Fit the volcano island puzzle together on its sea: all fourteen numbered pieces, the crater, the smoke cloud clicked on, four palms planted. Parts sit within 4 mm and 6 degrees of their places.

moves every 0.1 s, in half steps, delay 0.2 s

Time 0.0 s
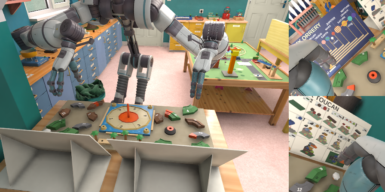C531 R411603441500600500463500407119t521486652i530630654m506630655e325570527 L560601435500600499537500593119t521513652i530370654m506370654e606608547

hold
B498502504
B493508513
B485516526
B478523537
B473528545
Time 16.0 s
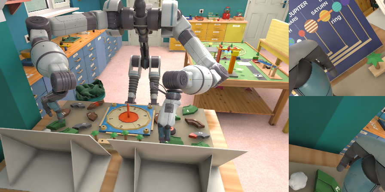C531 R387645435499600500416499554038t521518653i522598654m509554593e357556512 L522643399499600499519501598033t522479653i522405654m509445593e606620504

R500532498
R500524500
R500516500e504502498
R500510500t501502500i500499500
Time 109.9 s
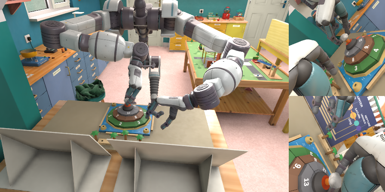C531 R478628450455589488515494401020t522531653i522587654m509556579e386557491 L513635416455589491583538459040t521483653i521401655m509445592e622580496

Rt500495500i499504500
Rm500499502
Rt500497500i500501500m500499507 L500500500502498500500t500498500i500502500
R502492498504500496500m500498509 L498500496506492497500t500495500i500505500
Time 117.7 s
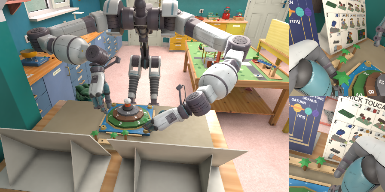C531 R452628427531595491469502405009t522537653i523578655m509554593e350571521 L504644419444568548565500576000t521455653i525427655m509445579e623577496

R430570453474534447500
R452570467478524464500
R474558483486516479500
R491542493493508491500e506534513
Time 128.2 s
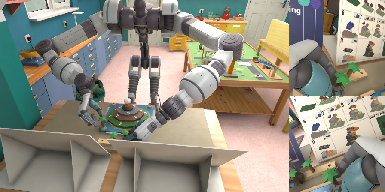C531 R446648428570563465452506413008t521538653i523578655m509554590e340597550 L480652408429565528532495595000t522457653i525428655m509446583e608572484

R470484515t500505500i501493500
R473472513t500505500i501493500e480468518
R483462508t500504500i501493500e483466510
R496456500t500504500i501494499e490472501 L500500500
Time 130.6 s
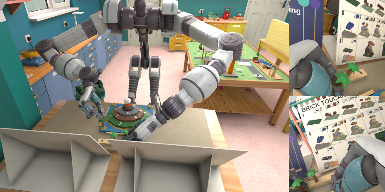C531 R446639429563564455447493416000t522548654i526565655m509554589e340597550 L480652408429565528532495595000t522457653i525428655m509446583e608572484

Rm500500498 L500500498
R500506498 L500494498
R500496498 L500486500e502474498
R500476496502500502500 L505472511500502500500e510466501
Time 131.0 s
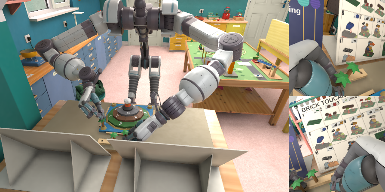C531 R446639429563564455447493415000t522550654i526564655m509555586e340597550 L480652408429565528532495595000t522457653i525428655m509446583e608572484

R505464487504496502500t499502499i499501500m500500501 L513460529500506500500e528468513
R522488447511480505500t500499499i499504501m500500502 L529456559500512500500
R538522405517464510500t501493499i499509500m500500505e536454403 L542458584500516500500
R539540395519462510500t501489499i499509499m500500507 L549466595502520502500i500505498m500499500
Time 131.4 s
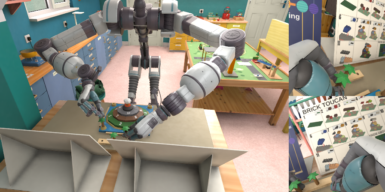C531 R446635427563565457448494415000t521549654i525565655m509555585e339594548 L481646411430565529534495594000t522457653i525428655m509446583e611566485

R531544412515468510500i498513501 L549468597502522502500t501495499i500506498m500499499
R518540446509480507500i499507500 L549468601502522502500t502493499i501507498m500499498e569504563
R509528473504490504500 L546468606500522502500t502492498i501507498m500499497e563498561
R501516492 L546474606500522502500t501491497i501509497
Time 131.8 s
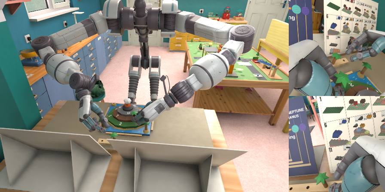C531 R454643409566573482471503404005t522540653i524576655m509554592e348585528 L491638430434565537545495589000t522457653i524428655m509445583e626564496

R500506496 L548484605502524502500t501490497m500500498
L550500603504524502500t501491497e551514565
L547516597502522502500e543512558
R500500500 L537538576502518502500
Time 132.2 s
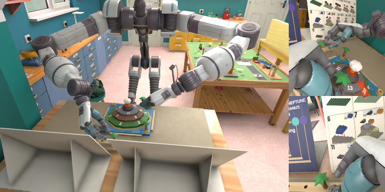C531 R455646406565574486475504403008t522538653i523578655m509554593e351584524 L501633453440565547558496581000t522456653i524429655m509444580e639564510

L524556556502512502500
L513554529502508500500t501492498i501508497
L505540509t501496499i501505499
L500518500i501504499m500500501
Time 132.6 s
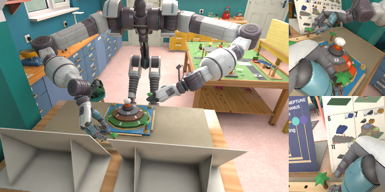C531 R455646406565575486475504403008t522538653i523578655m509554593e351585524 L509640470445564554568496574000t522456653i524429655m509444579e646568519

L500506500t501496499m500500502
Lm500501503
hold
R502502500 L500502500
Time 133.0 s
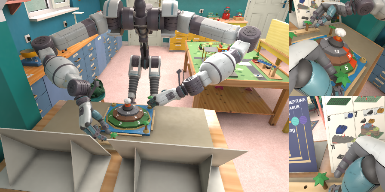C531 R455647406565575486475504403008t522538653i523578655m509554593e351585524 L510645471446564555569495572000t522457653i525428655m509444580e645571519

R506508501500506502500 L500504502498500500500
R514514502500512502500 L498506502496500502500
R528522499500518500500 L496506502496500502500
R538526496500518500500e531544487 L496508500
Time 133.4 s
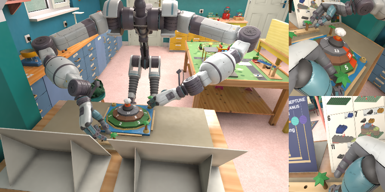C531 R456648406564575485472504404008t522538653i523578655m509554593e352587524 L510645471446564555569496572000t522457653i525428655m509445582e645571520

R534520494498512500500e527530485 L498510498
R525508493t499501500i500498500 L500510498
R513502494500502500500t500504500i501495500
Ri501494500 L498502502
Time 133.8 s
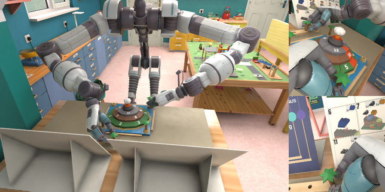C531 R462652405562575478463504407008t522538653i523578655m509554593e357593522 L509647471446564554569498572000t522457653i525428655m509445582e645572519

Rt500504500i501494500
Rt500503500i501494500
Rt500499500i500499500
Rt500503499i500496498m500500499
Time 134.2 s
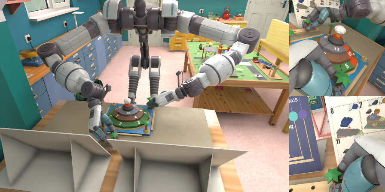C531 R464652404562575478462504408002t522542653i524573655m509554593e358594521 L509648472446564554569498572000t522457653i525428655m509445582e645573519

Rt501508498i501492497m500499496 Lt500497499i500503499
Rt501511497i502490497 Lt500499500i500501500
Rt501510497m500500496 Lt500501500i500499500
Rt501510497i502490497m500500496
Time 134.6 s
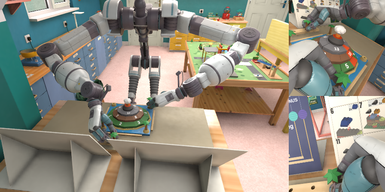C531 R464652404562575478462504408000t522542653i524571655m509554591e358594521 L509648472446564554569498572000t522457653i524428655m509445582e645573519

Rm500500496 Lt500501500i500499500
Rm500500496 Lt500501500i500499500
Rm500500496 Lt501503500i500497500
hold
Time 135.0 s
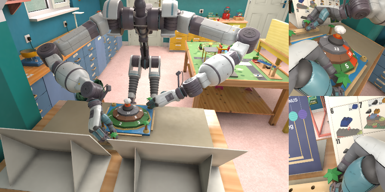C531 R464652404562575478462504408000t522543653i525571655m509554586e358594521 L509648472446564554569498572002t522458653i524427655m509445582e645573519

Rm500500496 Lt500502500i499497500m500500503
Lm500500507
Lm500500503
Rm500502499 L502500498t499501500m500500503
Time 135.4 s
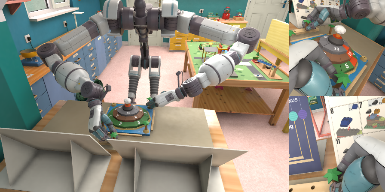C531 R464652404562575478462504408000t522543653i525570655m509554581e358594521 L509648472446564554569498572006t522461653i524424655m509445583e645573519

L504500496m499500503
L509498491
L516496484t500499500i500502500m500500504
L522492479t500495500i501506500m500500503
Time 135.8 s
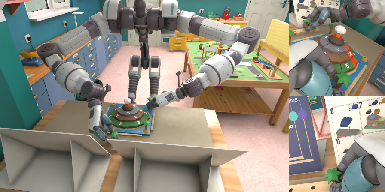C531 R464652404562575478462504408000t522543653i525570655m509556579e358594521 L509648471446564554569498572007t522461653i524423655m509446588e645573519

L524486477e504488504
L520474480t500496500i501506500
L513462487t500496500i501506500
L504458496t500496500i501506500
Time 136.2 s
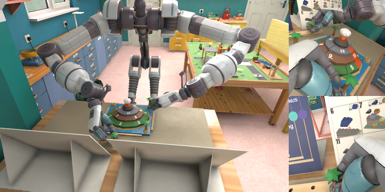C531 R464652404562575478462504408000t522543653i525570655m509556579e358594521 L513646467445564554569498572001t522458653i524427655m508446592e646572520

L496460504t499496500i500505500
L494474505t500496500
Lt500496500
Lt500499500i500502500
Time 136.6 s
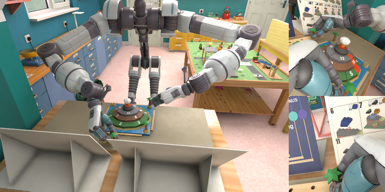C531 R464652404562575478462504408000t522543653i525570655m509556579e358594521 L515638466446564554569498572000t522453653i525433656m508446593e647568522

L500500500t500497499i500503499m500500498
Lt501496499i501504499m500500497
Rt503509498 L498498502498498500500m500500496
L492494515492494505500t500497499m500500496
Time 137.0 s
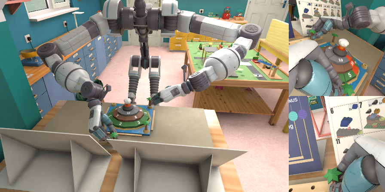C531 R464652404562575478462504408000t522543653i525570655m509556579e358594521 L514637466446564554569498572000t521452654i525435655m508446592e647568522

L483492530489490509500
L477496533493492509500i500503499
L479502525496496504500i500503499
L485508510
